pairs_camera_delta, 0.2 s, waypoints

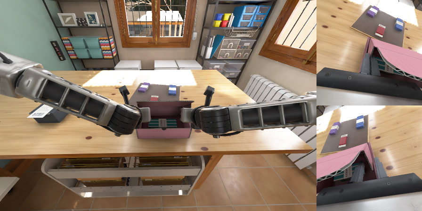R 136 35 473, 0 0 100, 100 7 0, 30. L -84 34 473, -2 0 100, 100 -7 2, 2. Base. Head 0 38. Camera 450, 0 -79 -62

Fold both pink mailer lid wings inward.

R: position x=+4 y=+0 z=-24 | L: position x=+0 y=+0 z=+0 rotation rx=+0.3 ry=+0.1 rz=-0.1 grip=-2 | base forward=+0 left=+0 turn_left=+0.0
